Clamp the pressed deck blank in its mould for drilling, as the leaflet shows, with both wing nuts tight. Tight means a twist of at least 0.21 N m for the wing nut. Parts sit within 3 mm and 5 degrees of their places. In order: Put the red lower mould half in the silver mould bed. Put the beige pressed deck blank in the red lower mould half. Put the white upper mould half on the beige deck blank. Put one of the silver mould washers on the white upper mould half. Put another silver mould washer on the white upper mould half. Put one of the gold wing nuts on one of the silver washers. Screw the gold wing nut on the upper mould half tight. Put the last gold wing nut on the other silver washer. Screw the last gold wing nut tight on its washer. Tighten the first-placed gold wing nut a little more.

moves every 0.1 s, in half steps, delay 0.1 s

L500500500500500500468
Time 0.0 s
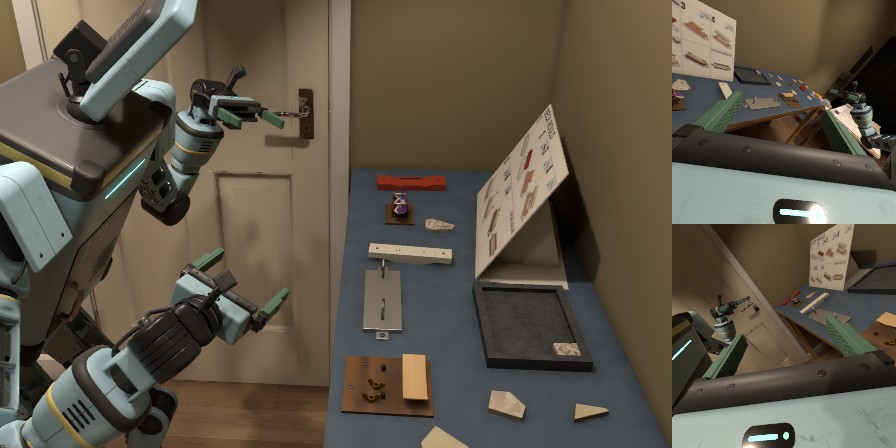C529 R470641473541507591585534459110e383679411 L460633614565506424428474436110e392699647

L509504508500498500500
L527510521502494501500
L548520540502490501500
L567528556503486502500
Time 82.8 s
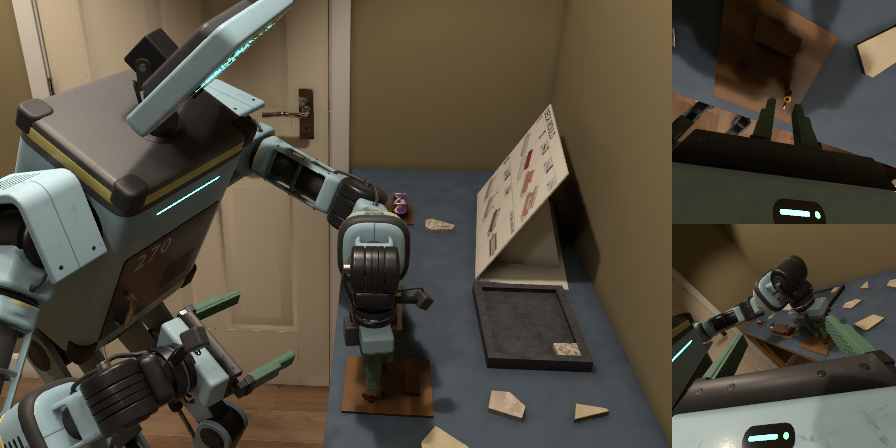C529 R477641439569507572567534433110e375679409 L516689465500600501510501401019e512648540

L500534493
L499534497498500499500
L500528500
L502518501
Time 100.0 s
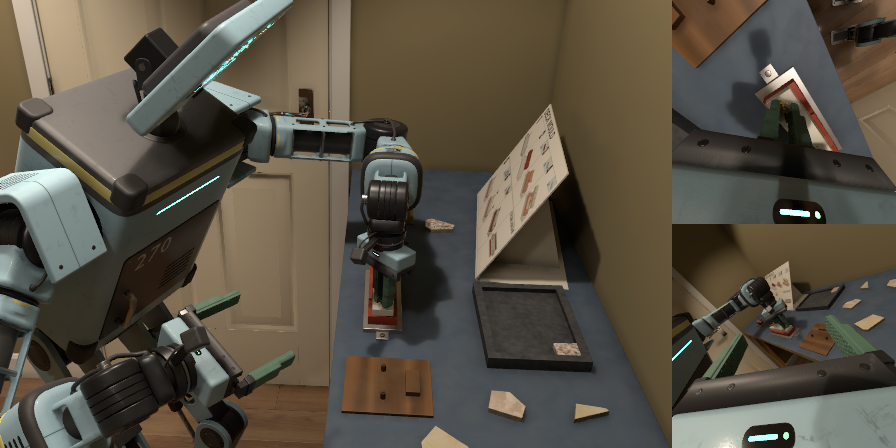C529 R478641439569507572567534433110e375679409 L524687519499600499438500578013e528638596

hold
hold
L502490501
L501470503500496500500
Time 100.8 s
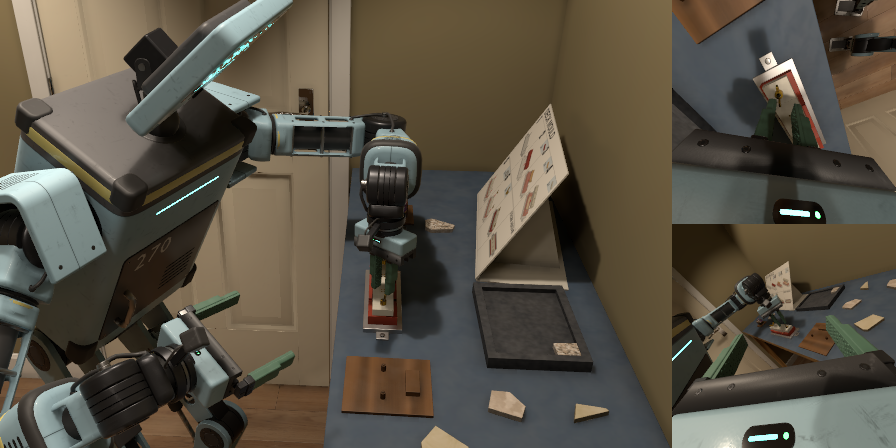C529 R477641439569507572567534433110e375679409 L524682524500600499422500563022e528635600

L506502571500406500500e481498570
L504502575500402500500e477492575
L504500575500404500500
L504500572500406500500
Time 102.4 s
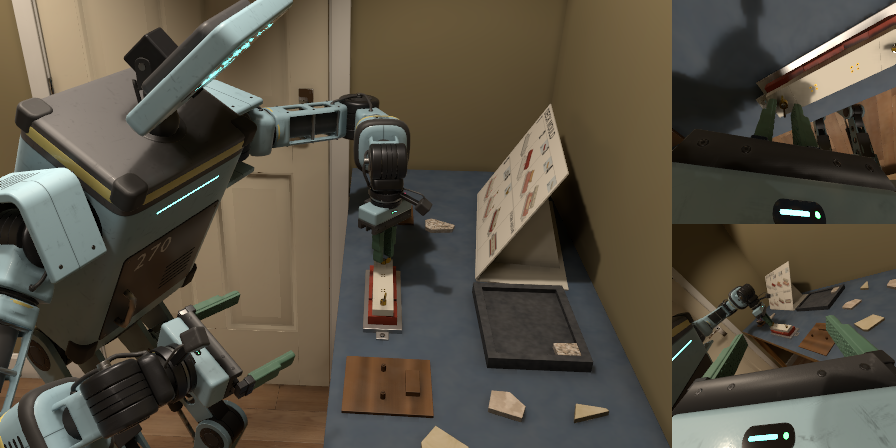C529 R478641439569507572567534433110e375679409 L526685556500600499429499430022e515635632

L500512500
hold
hold
L500500500500500500488
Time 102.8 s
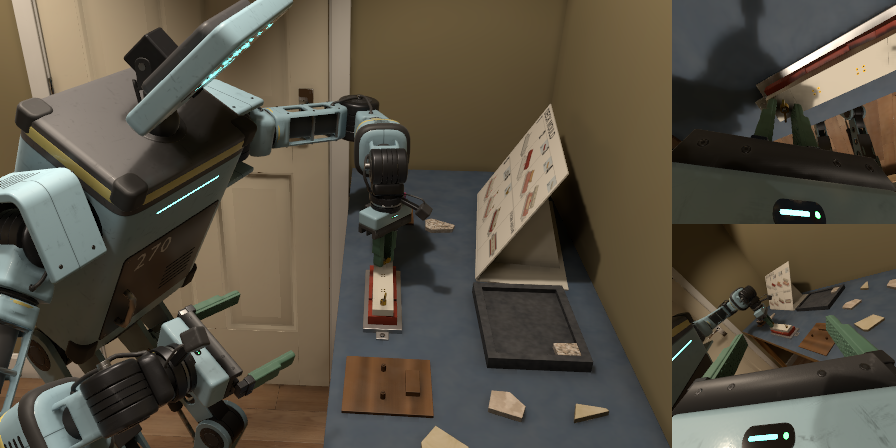C529 R478641439569507572567534433110e375679409 L527688556500600499429499430022e515636633

hold
hold
L500500500500500500497
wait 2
L500500500500506500500
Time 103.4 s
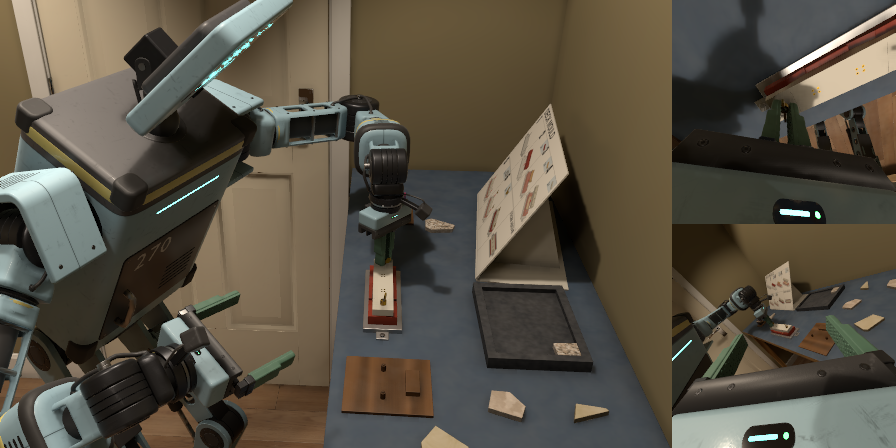C529 R478641439569507572567534433110e375679409 L526688556499600499429499430011e515636633

L500500500500530500500e501492498
L500500500500558500500
L500500500500570500500
L500500500500574500500
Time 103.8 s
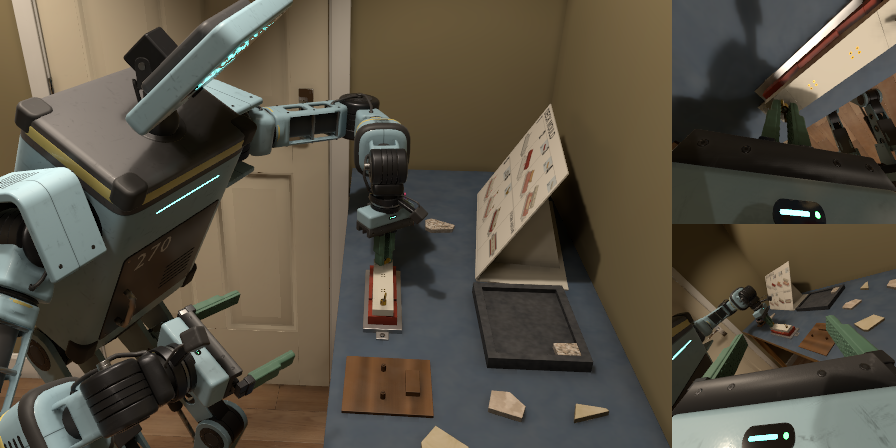C529 R478641439569507572567534433110e375679410 L526688556500600499412499452011e515635633

L500500500500574500500
L500500500499574502500
L500500500499576502500
L500500500500570500508
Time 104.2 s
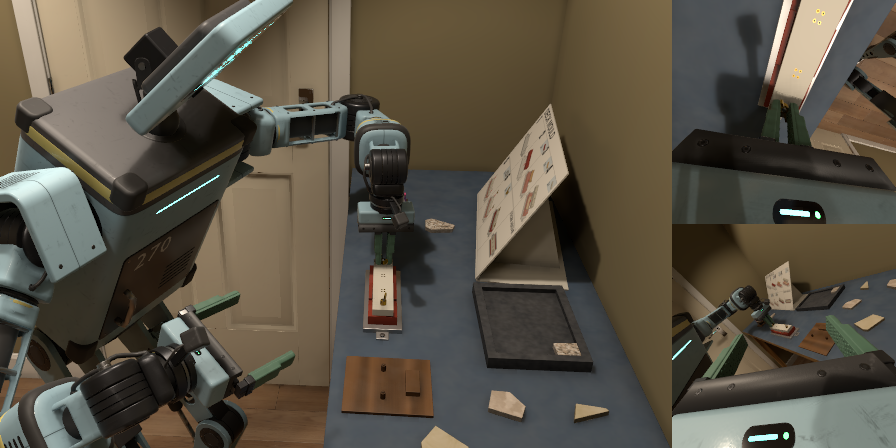C529 R478641439569507572567534433110e375679410 L526688556499600500400499504011e515636632

L500500500500546500500e501494503
hold
L500500500500506500505
hold
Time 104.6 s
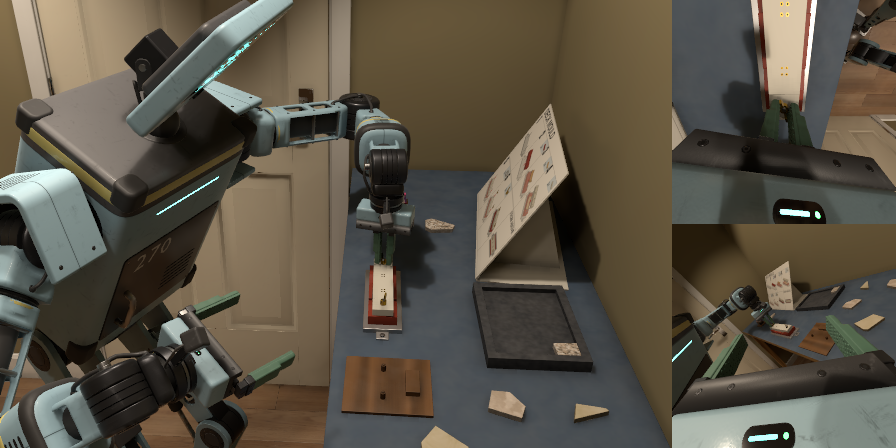C529 R477641439569507572567534433110e376679409 L526688556500600500404500529013e515635632

hold
hold
L500500500500502500527
hold
hold
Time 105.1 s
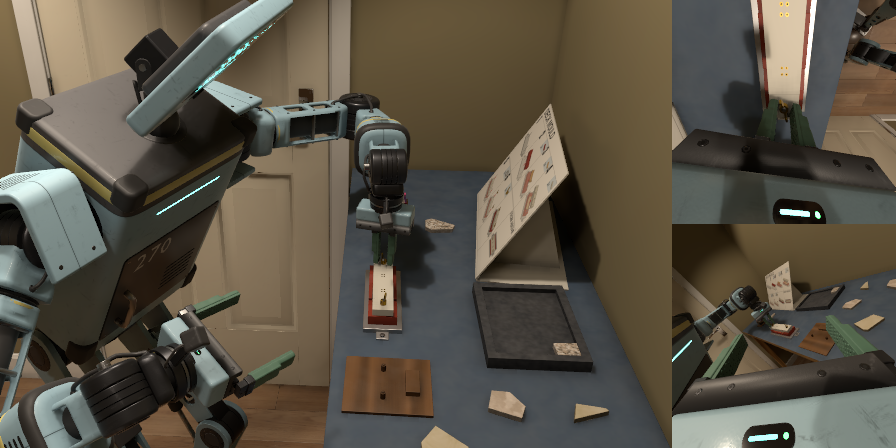C529 R478641439569507572567534433110e376679409 L526688556500600500404500529019e515635632

hold
hold
hold
L500490500
L500468500
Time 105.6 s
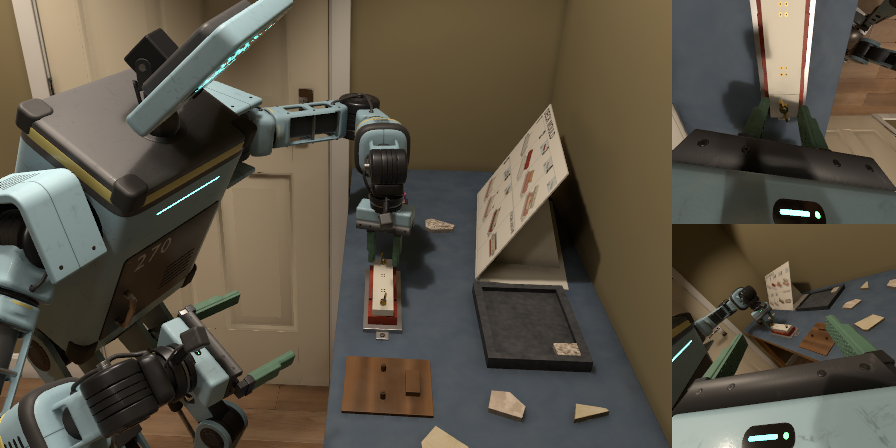C529 R478641439569507572567534433110e375679409 L526687556500600500405500530040e515635632

L501444498498500496500
L504426498494500490500
L507412497492500479500
L509404496488500465500
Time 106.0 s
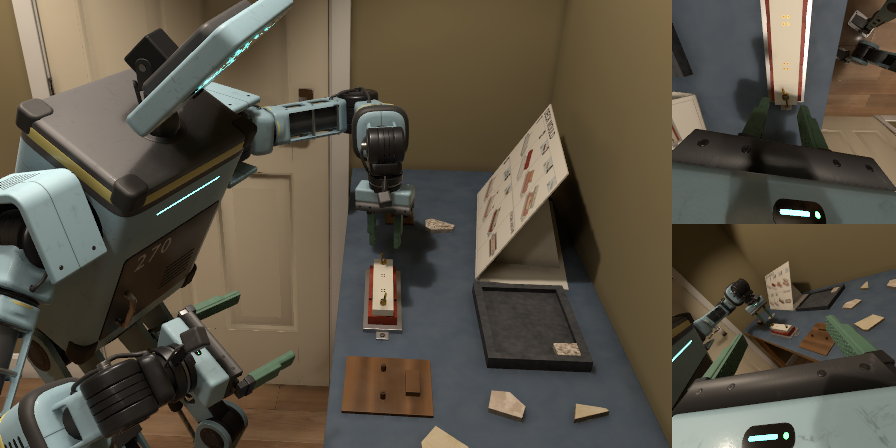C529 R478641439569507572567534433110e376679409 L527674556505600497405506530040e515632633

L512404495484500456500
L512404495483500455500e484464519
L509414496484500460500
L508436498490500471500
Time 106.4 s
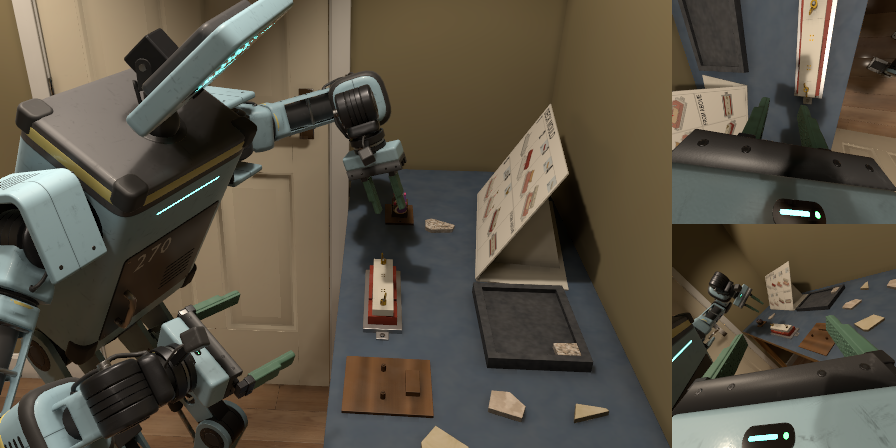C529 R478641439569507572567534433110e376679409 L529656555532594487411535528040e512625637

L505462499494500483500
L504484498498500492500
hold
hold
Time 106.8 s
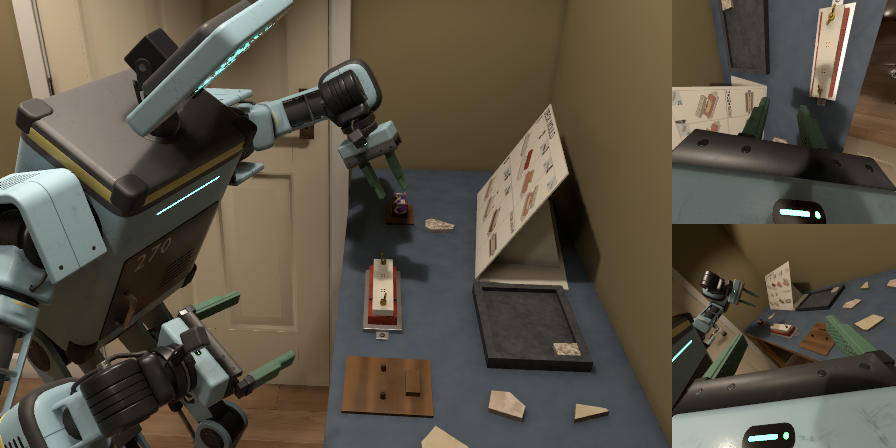C529 R478641439569507572567534433110e376679409 L530647554547587482417550526040e511623638

hold
hold
hold
hold
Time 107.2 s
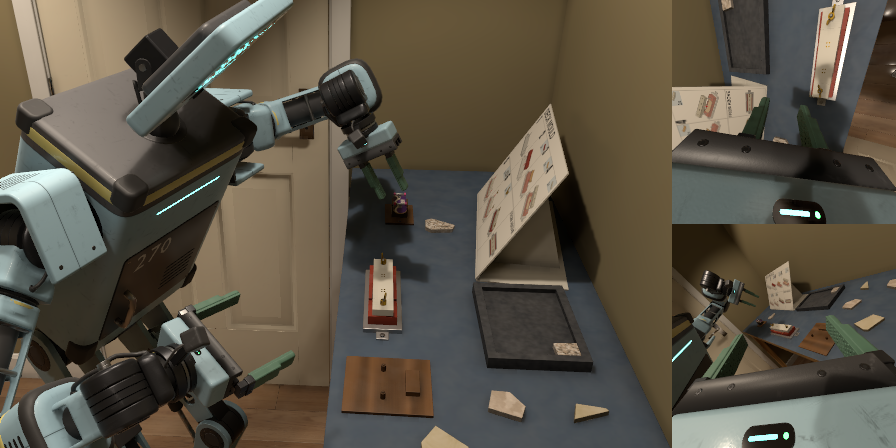C529 R478641439569507572567534433110e376679409 L530647554546587482417550526040e511623638

hold
hold
hold
hold
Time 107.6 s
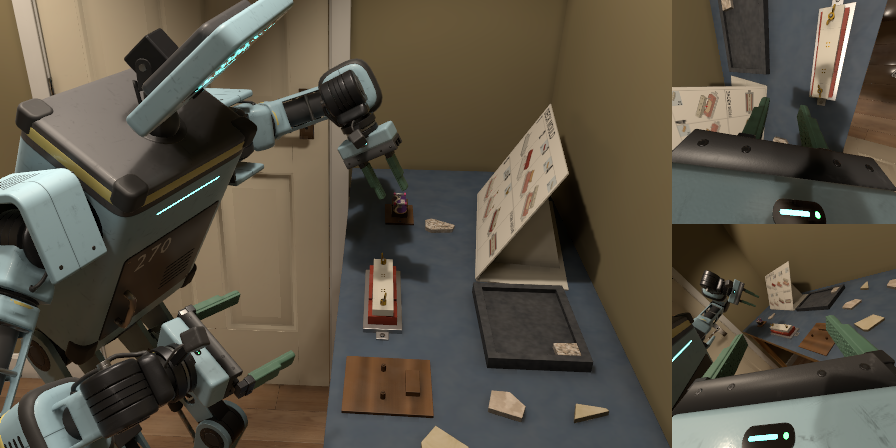C529 R478641439569507572567534433110e376679409 L530647554546587482417550526040e511623638

done
